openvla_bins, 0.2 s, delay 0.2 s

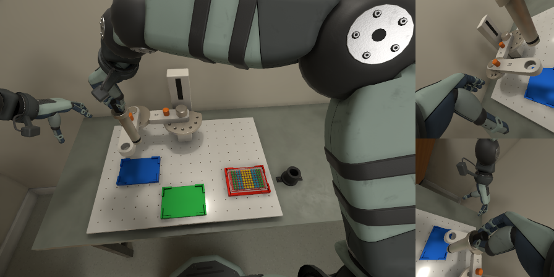R -210 -76 447, 0 60 80, -89 -36 27, 13, tips 13 27 105, 17 53 106, 3 52 105, -10 45 102. L -371 -33 545, 1 59 81, -38 75 -54, 81, tips 12 10 103, 18 -89 104, 3 -90 105, -11 -90 102. Base. Head -6 53. Camera 652, 0 -60 -80

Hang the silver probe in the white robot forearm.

122 127 129 129 127 126 1 128 128 128 128 128 128 128 128 128 128 128 128 123 127 127 129 127 129 255 128 128 128 128 128 128 128 128 128 128 128 128 128 128 128 128 128
